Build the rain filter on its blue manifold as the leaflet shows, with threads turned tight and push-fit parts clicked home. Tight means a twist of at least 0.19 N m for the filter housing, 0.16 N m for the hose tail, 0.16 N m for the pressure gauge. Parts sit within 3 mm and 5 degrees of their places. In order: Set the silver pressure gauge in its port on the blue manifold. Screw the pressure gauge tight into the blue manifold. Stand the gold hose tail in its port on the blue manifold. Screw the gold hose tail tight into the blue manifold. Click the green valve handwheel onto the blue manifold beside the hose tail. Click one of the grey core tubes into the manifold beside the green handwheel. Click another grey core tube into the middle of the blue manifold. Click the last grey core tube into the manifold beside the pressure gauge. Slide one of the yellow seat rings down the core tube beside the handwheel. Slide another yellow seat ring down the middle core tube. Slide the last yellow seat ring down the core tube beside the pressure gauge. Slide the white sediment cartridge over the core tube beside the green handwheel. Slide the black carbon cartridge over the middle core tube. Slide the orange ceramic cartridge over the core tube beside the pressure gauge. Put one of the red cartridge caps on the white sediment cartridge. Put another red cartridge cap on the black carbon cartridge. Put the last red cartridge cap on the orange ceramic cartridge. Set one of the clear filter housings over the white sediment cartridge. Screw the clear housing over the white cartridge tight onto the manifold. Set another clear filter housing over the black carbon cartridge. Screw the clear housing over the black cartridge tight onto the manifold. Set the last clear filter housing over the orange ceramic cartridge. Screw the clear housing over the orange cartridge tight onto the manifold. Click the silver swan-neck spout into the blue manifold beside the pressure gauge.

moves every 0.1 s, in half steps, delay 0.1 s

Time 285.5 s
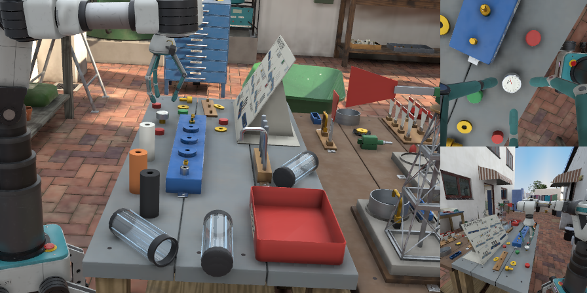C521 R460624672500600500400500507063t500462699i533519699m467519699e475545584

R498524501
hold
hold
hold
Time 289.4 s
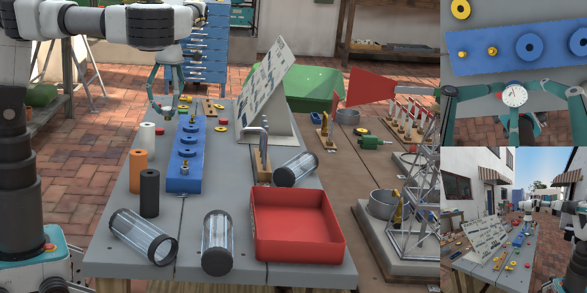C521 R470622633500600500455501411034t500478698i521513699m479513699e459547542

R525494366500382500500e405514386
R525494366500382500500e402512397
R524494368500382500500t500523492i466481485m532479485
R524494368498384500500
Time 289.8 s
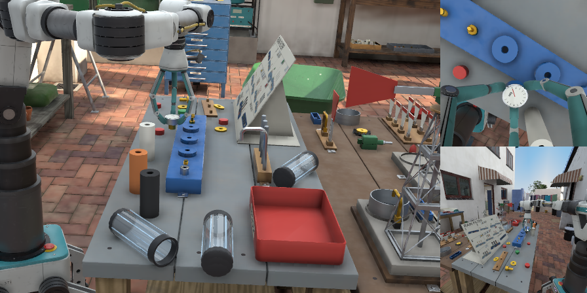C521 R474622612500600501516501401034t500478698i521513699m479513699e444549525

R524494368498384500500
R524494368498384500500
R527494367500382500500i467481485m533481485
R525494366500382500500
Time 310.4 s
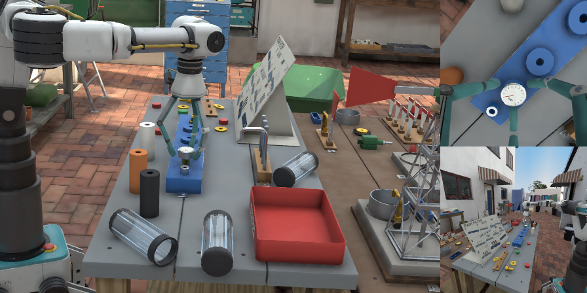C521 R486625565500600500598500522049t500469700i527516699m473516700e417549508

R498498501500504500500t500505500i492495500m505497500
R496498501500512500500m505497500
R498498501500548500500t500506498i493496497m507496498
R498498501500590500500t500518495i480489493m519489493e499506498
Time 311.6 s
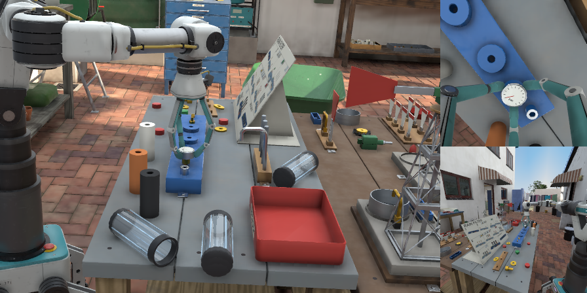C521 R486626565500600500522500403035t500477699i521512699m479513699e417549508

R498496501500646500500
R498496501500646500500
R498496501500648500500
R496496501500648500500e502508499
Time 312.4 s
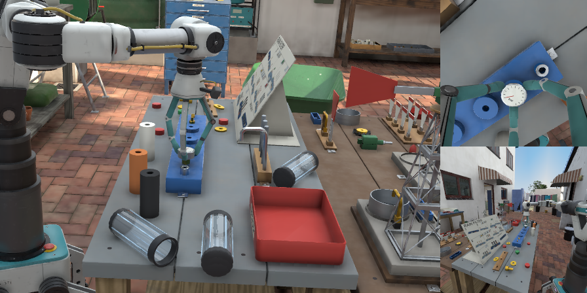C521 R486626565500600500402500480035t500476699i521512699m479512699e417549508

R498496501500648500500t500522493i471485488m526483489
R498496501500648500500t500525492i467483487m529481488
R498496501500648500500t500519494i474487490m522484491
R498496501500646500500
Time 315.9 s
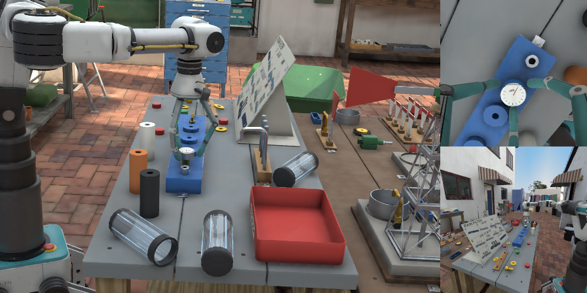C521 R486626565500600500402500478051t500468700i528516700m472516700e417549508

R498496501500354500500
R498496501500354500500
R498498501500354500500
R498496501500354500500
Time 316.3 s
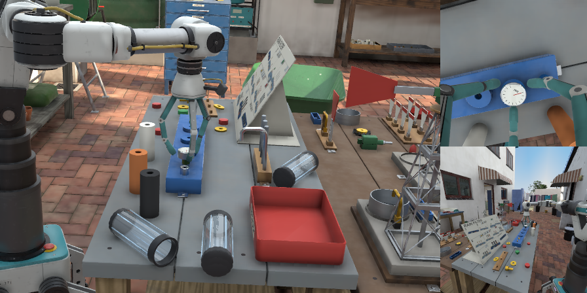C521 R486626565500600500447500415051t500468700i528516700m472516700e417549508

R498498501500354500500
R498498501500352500500
R498498501502352500500
R498496501502354500500
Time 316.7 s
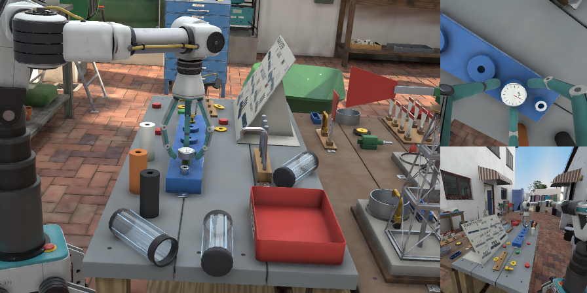C521 R486626565500600500524500403051t500468700i528516700m472516700e417549508

R498496501500354500500e499504498
R498496501500354500500
R498498501500354500500
R498498501500354500500
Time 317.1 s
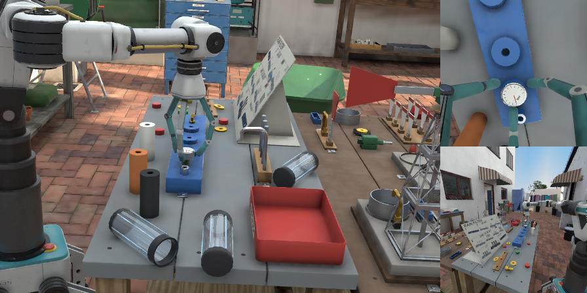C521 R486626565500600500586500449051t500468700i528516700m472516700e417549508

R498498501500360500500
R498496501500396500500
hold
R498496501500476500500
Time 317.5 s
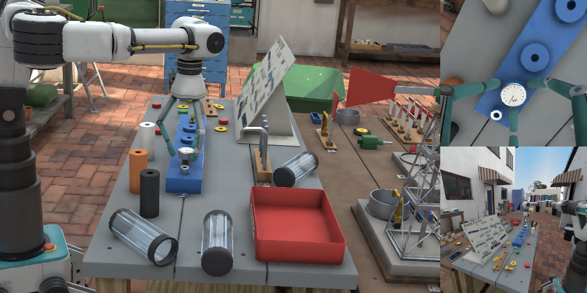C521 R486626565500600500599500516051t500468700i528516700m472516700e417549508

hold
hold
hold
R498498501500502500500t500506500i495497500m505497500
Ri491494500m509495500
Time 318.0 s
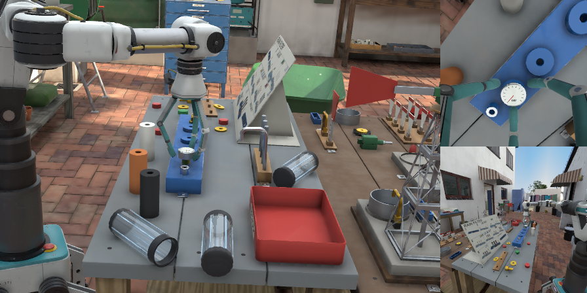C521 R486626565500600500598500522051t500468700i528516700m472516700e417549508

R496498501500504500500t500506500i495497500m505497500
R496498501500512500500t500506500i495497500m505497500
R496498501500548500500t500507498i493496498m507496498
R498498501500590500500t500516495i479488493m521488493
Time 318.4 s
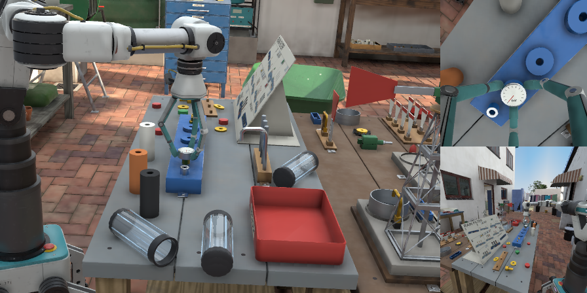C521 R485626565500600500598500518038t500475700i522513700m478513700e417549508

R498498501500622500500t500525491i466481486m532480486
R498496501500638500500t500526490i464480483m534478484
R498496501500644500500e499502498
R498496501500646500500i464481484
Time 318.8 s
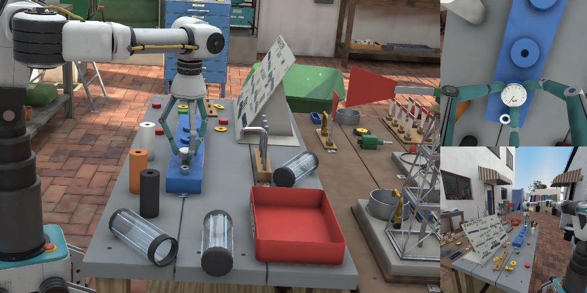C521 R485626565500600500590500457034t500477699i521511699m480513699e417549508

R498496501498648500500i464482484
R498496501498648500500
R498496501500648500500
R498496500500646500500
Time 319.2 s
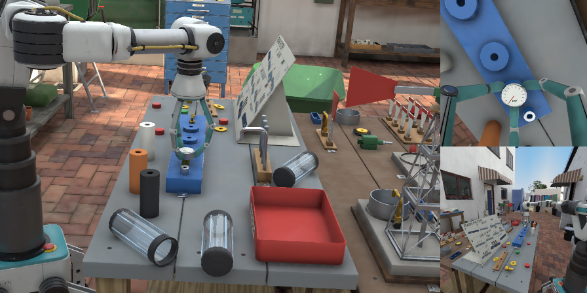C521 R486626565500600500532500405034t500477698i521511699m480513699e417549508

R496496499500646500500
R496496501500646500500i464483484
R496496501500648500500e499504498
R496496501500648500500
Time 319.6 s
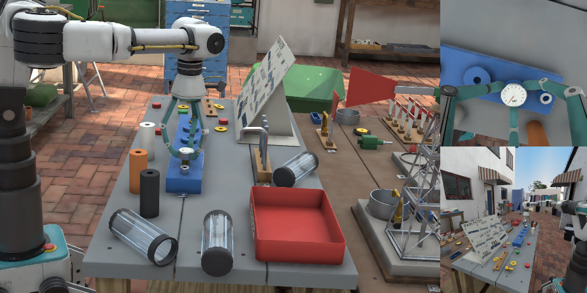C521 R486626565500600500455500411034t500477698i521511699m480513699e417549508

R496496501500646500500
R496496501500646500500
R496496501500646500500i463484485
R496496501500648500500
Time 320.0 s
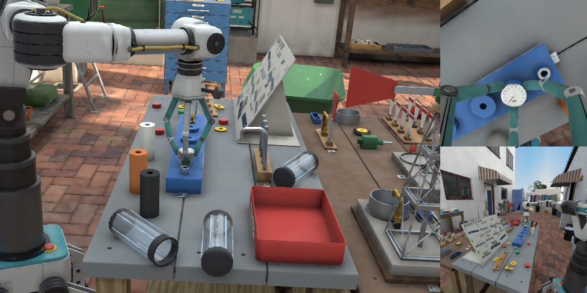C521 R486626565500600500405500470034t500477698i520511699m479512699e417549508

R495496503500648500500
R497496503500646500500
R497496503500646500500
R497496503500646500500
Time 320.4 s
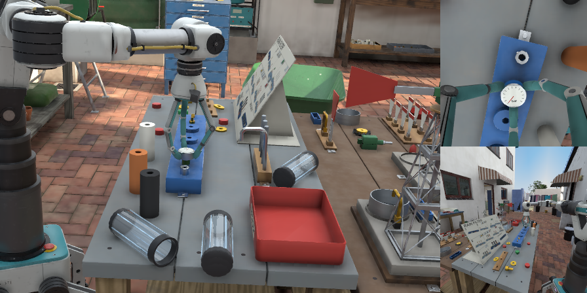C521 R486626565500600500412500547034t500477698i520512699m479512699e417549508

R497496503500648500500
R497496503500648500500e500506498
R497496503500646500500
R497496503500646500500
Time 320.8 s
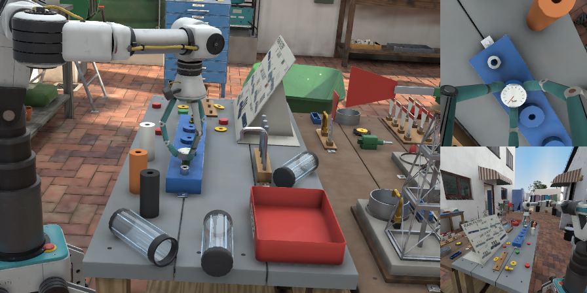C521 R485626565500600500473500596034t500477698i520512699m479512699e417549508

R498496501500646500500
R498496501500640500500
R498496501500602500500t500525492i464484484m535481485
R498494501500560500500
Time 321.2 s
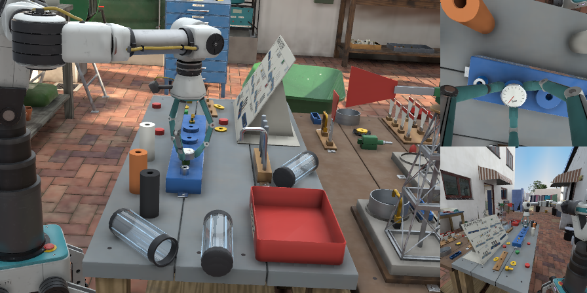C521 R485627565500600501548500588034t500477698i520512699m479512699e417549508

hold
hold
hold
hold
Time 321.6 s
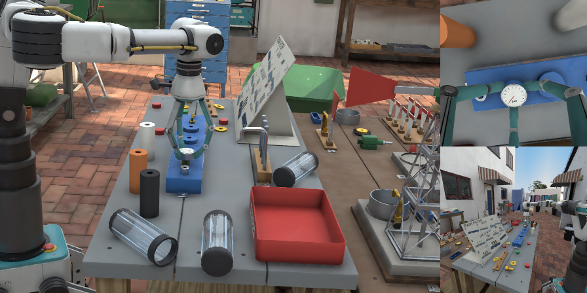C521 R485626565500600501562500578035t500477698i520512699m479513699e416549508

Rt500512497i481492494m518490494
R500496502500498500500t500501500i500500501m500500501
R500496502500496500500t500499500i501500500m499500500
R500496502500488500500t500499500i501501500m499501500
R498496501498450500500t500499499i501501499m499501499
R498496501498406500500t500498499i501501499m498502499
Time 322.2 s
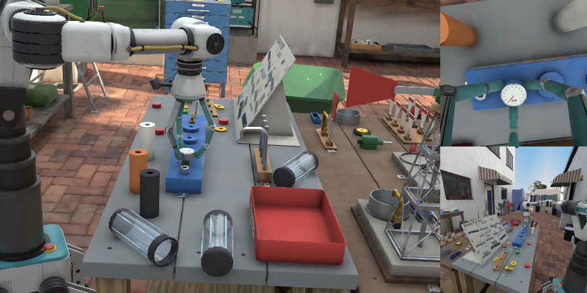C521 R486626565500600501556500583040t500474699i523514700m477514700e417549508

R498498501498370500500t500494500i505503500m495503500
R498498501500354500500t500493501
R498498501500350500500t500496501
R498498501500348500500m499500500
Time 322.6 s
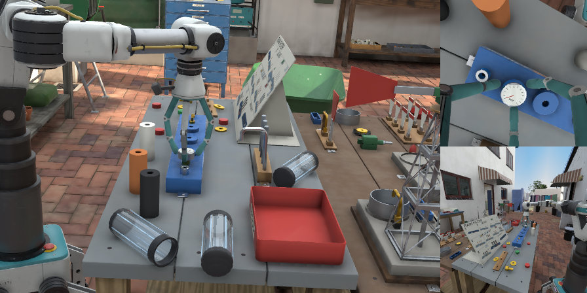C521 R486626565500600500487500599051t500467699i527516700m473517699e417549508

R498496501500348500500i501500500
R496498501500346500500e500506498
R496498501500346500500
R498498501500346500500
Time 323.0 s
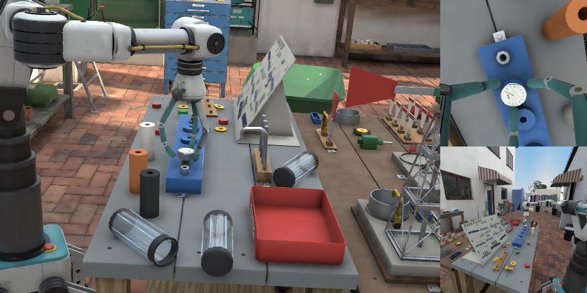C521 R486626565500600500418500557051t500468699i528516700m472516699e417549508

R498496501500346500500
R498498501500346500500
R498496501500346498500
R496498501500346498500
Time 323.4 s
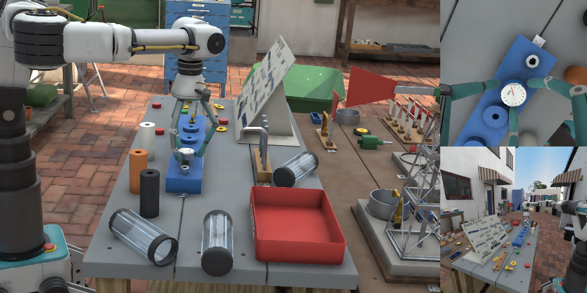C521 R486626565499600500403499477051t500468699i528516700m472516699e417549508

R498496501500348498500
R498496501500348500500
R498496501500348500500
R498498501500354500500
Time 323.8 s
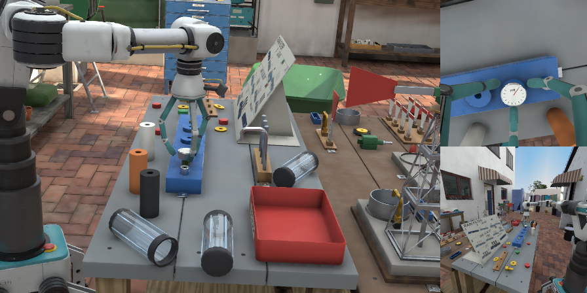C521 R486626565500600500451500413051t500468699i528516700m472516699e417549508

R498498501500392500500
hold
R498496501500474500500
hold
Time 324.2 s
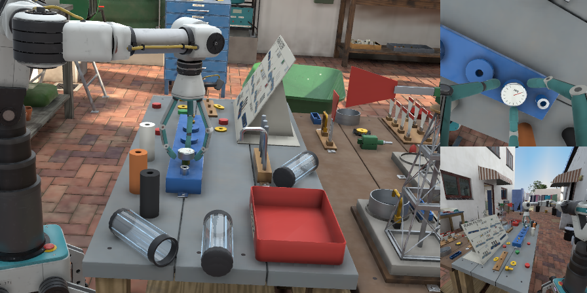C521 R486626565500600500495500400051t500468699i528516700m472516699e417549508

hold
hold
R498498501
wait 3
R498498501
hold
hold
R498498501500502498500t500505500i495497500m505497500
Rt500510500i491495500m509494500
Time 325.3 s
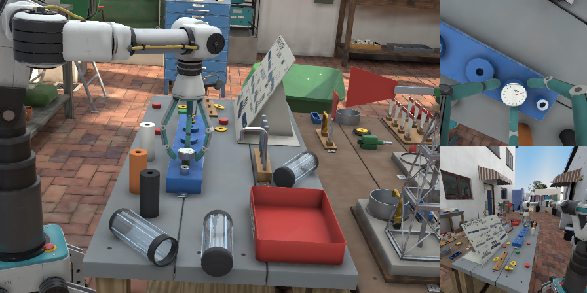C521 R486626565500600500496500400050t500469699i527516700m473516699e417549508

R496498501500504500500t500504500i494496499m506496499
R496498501500512500500t500514496i481489494m518489494
R498498501500548500500t500525491i468482486m532482486e500508498
R498496501500590500500t500528490i464480484m534480485
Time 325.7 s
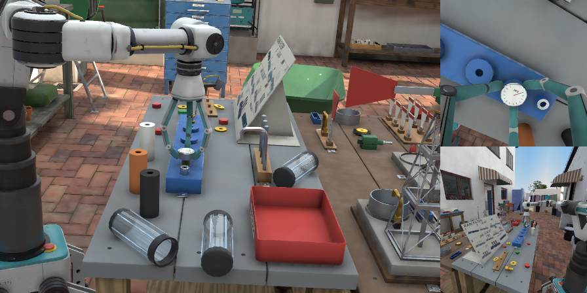C521 R485627565500600500489500401035t500476698i522511699m480512698e417549508

R498496501500626500500t500528490i461480483m536478484
R498496501500642500500t500529489i459479481m537477482
R498496501500648500500
R498496501500648500500m537477482
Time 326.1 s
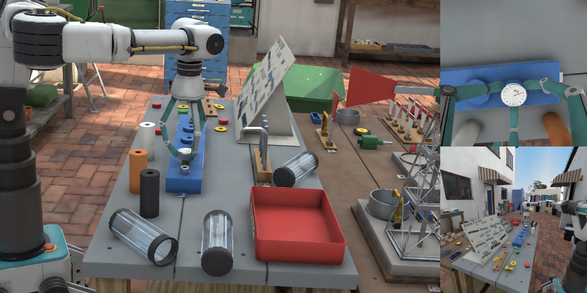C521 R486627565500600500427500432034t500477698i521511699m480512698e417549508

R498496501500650500500
R496496501500650500500
R496496501500650500500
R496496501500650500500
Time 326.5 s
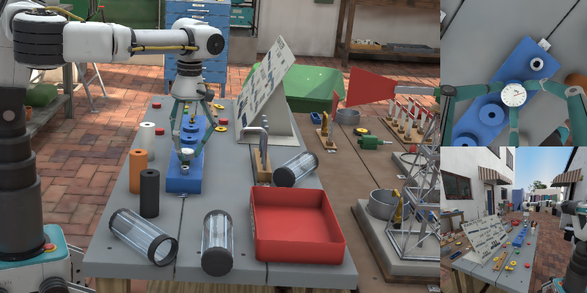C521 R486627565500600500400500506034t500477698i521511699m480512698e417549508

R496496501500650500500
R498496501500650500500
R498496501500650500500
R498496501500650500500e502508499
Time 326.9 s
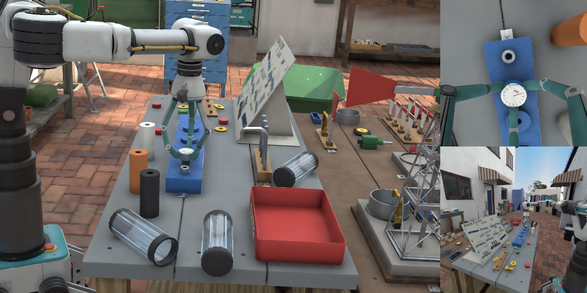C521 R486627565500600500436500576034t500477698i521511699m480512698e417548508

R496496501500650500500t500529490i460480481m537476482
R498496501500650500500
R496496501500650500500
R496496501500642500500i458482481
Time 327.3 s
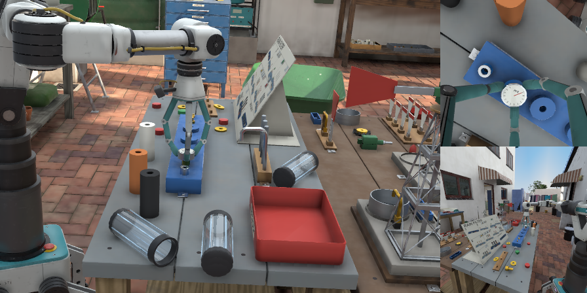C521 R486627565500600500511500599034t500477698i523509699m482514698e417549508

R495496503500606500500i457484481m534473482
R495496503i454489481m530468483
Ri453493481m527463482
Ri453496482m525459482
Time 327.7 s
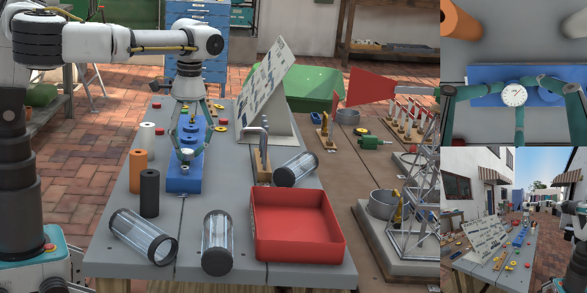C521 R486627565500600500553500585034t500477697i524503698m487520698e417549508

R497496503500504500500i452498482m524457482
Ri452499482m523456482
Rt501528490i452501482m523455481
Rt500515496i475498493m513476493
Rt500500501i500499500m501500500
Rt500499500i501500500m499501500
Rt500499500i501502500
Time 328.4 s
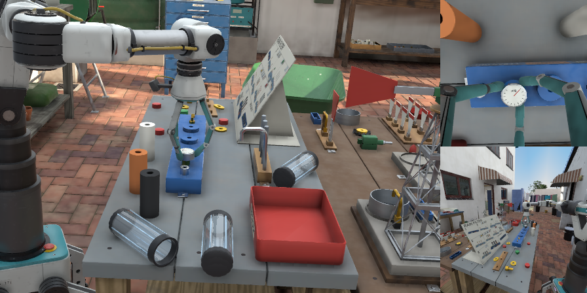C521 R486627565500600500553500585038t500475698i525502699m486522698e417549508

R498496501t500499499i501502500m498500500
Rt500498500i502502500m498500500
Rt500490500i507509500m487501500
Rt500486501i508512501m484500501
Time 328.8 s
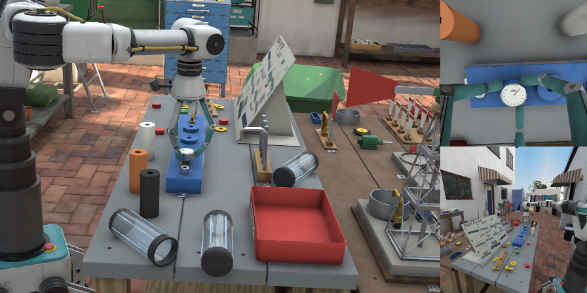C521 R486627565500600500554500584044t500471698i528506699m482522698e417549508

Rt500490501i506511501m486499501
Rt500497501i502507501m493498501
hold
Ri500502500m499499500
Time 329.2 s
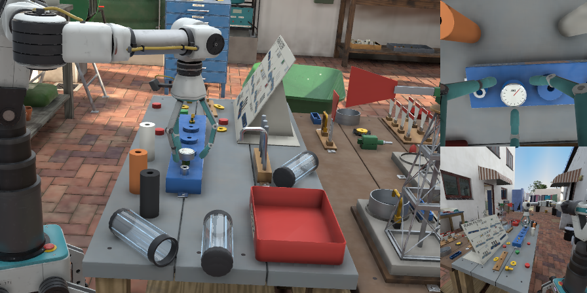C521 R486627565500600500554500584063t500462699i533518700m468520700e417549508

R498486501m499499500
R497466503
R497444512500496500500
R495428528499488498500
R492430556498468493500
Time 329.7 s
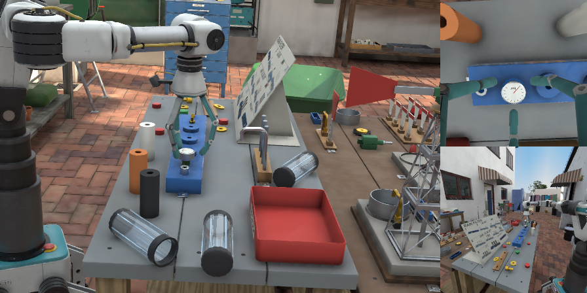C521 R486622566500600500554500584063t500462699i533519700m467519699e417549508

R491446588497440489500
R486470616495418486500
R483490634492404484500
R483500642490400483500
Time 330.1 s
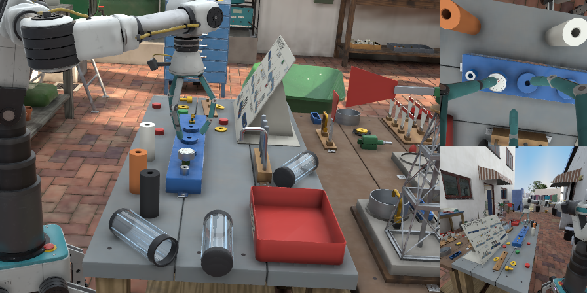C521 R485614579506600499525499597063t500462699i533519700m467519699e426552512

R482506646488400483500e590532559
R484506648486400482500
R484508648482400483500
R482508650480400483500
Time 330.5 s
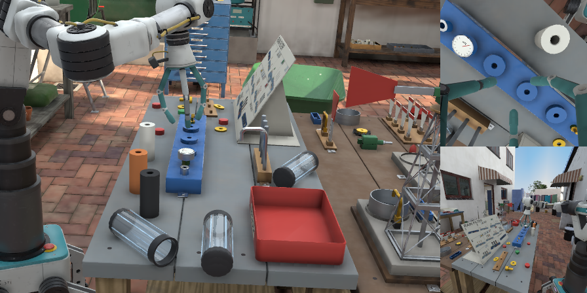C521 R483615601516599498471506595063t500462699i534519700m467519699e442558524

R482508648477402484500
R482508648475402484500e598524619
R482508648471404483500
R482508648469404482500
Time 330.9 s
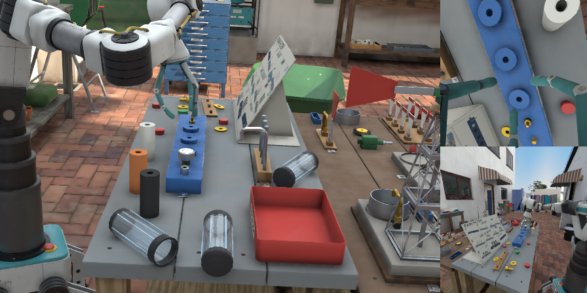C521 R482617625526597497427522565063t500462699i533519700m467519699e459563543

R484508648467404484500e578488643
R482508648465406485500e569456645
R482508646463406485500e558440650
R482508646461408484500e546438658
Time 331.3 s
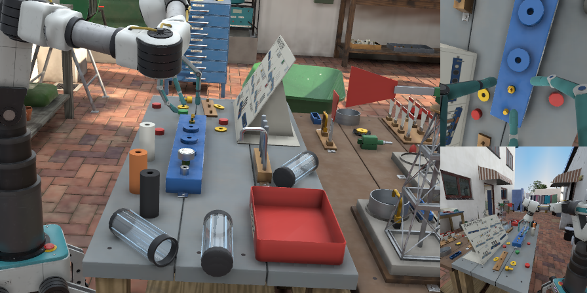C521 R480618648536593496408536515063t500462699i533519700m467519699e471559568

R482508646456408485500e534434661
R484508647454410485500e523442666
R484508647452410486500e509452665
R485510645450412486500e497464662
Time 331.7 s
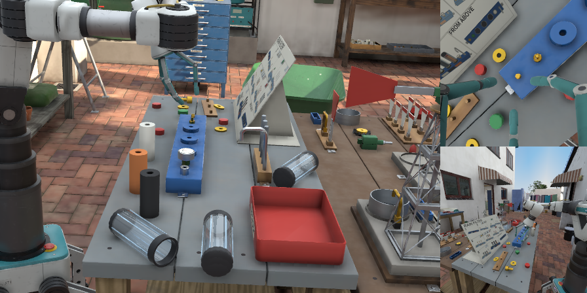C521 R479620671546589495417540460063t500462699i534519700m467519699e476549596

R485508645450412486500
R482510646448414487500
R482510646444414486500
R484510647441416488500
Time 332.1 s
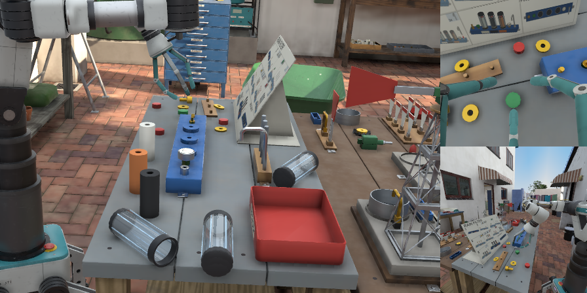C521 R477621694555583494449527418063t500462699i533519700m467519699e473544622

R484510647439418487500
R483512642439422487500
R484516632441426488500
R487524604451440490500
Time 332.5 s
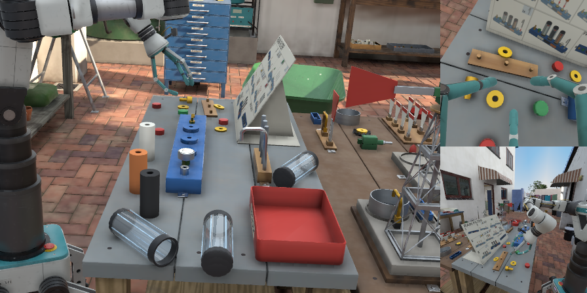C521 R476623717563577493491498400063t500462699i534519700m467519699e462542646

R491532568469462492500
R496530534
R497522514
hold
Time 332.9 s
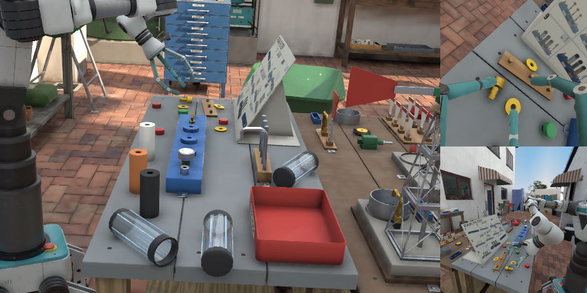C521 R475627728568573493512480403063t500462699i533519700m467519699e457544655

R498502501
R498498500
hold
hold
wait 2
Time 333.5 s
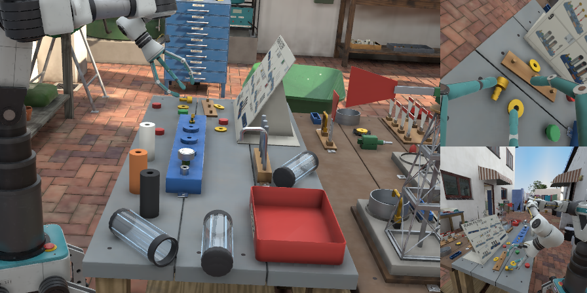C521 R475628728568573493512480403063t500462699i533519700m467519699e457544655

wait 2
Rt500498500i489494501m511494501
R498498500i490495502m509494502
Ri490495501m510494501
Ri488493500m511493500
Ri487493499m512493499
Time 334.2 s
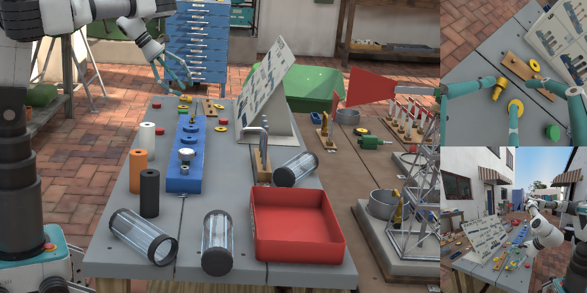C521 R475628728568573493512480403049t500460699i523513701m477513701e457544655

Ri487493499m512493499
Ri492495499m509495499
hold
hold
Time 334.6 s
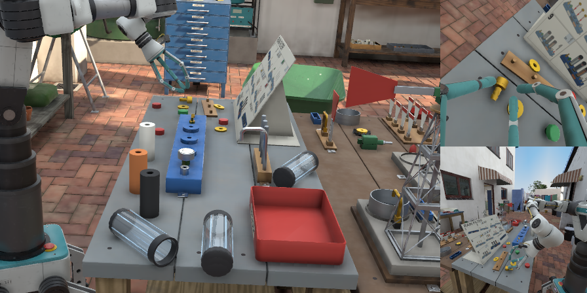C521 R475628728568573493512480403027t500460699i509505700m491505700e457544655

hold
R504514499
R510530500
R519546498
